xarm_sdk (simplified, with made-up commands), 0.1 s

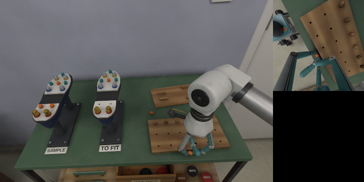R 388 -339 13, 0 0 -100, 57 -82 -1, 36, tips 0 -14 200, -39 -22 130, -13 9 199. Base. Camera 87 -177 590, 74 3 -67, -2 -100 -6
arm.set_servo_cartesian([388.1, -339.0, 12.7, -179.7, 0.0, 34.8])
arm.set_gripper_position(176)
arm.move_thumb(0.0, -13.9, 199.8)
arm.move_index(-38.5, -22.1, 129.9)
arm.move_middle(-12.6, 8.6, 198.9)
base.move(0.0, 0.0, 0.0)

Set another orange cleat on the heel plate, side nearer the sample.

arm.set_servo_cartesian([392.9, -339.5, 24.3, -179.6, 0.0, 33.0])
arm.set_gripper_position(106)
arm.move_thumb(0.0, -10.8, 198.9)
arm.move_index(-38.6, -22.2, 129.6)
arm.move_middle(-9.8, 5.4, 197.7)
base.move(0.0, 0.1, 0.0)
